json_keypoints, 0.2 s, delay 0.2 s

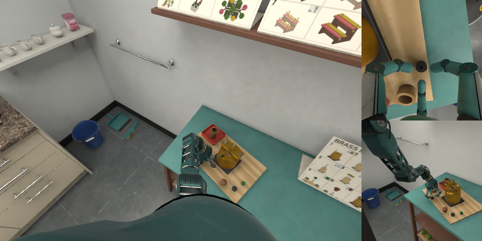R 507 53 37, 0 0 -100, -35 93 0, 39, tips 0 -28 136, 24 14 136, -24 14 136. Base. Camera 101 27 918, 58 22 -78, 35 -93 0
{"arm": {"points": [507.0, 53.8, 156.6, 517.6, 26.1, 36.7, 496.9, 80.9, 36.5], "thumb": [0.0, -27.9, 136.4], "index": [23.8, 13.7, 136.2], "middle": [-23.7, 13.7, 136.1]}, "base": [0.0, 0.0, 0.000]}

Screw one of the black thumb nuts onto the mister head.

{"arm": {"points": [508.1, 52.8, 147.5, 518.9, 25.1, 27.6, 498.0, 80.1, 27.4], "thumb": [0.0, -27.8, 136.4], "index": [23.5, 13.7, 135.7], "middle": [-23.9, 13.9, 136.2]}}
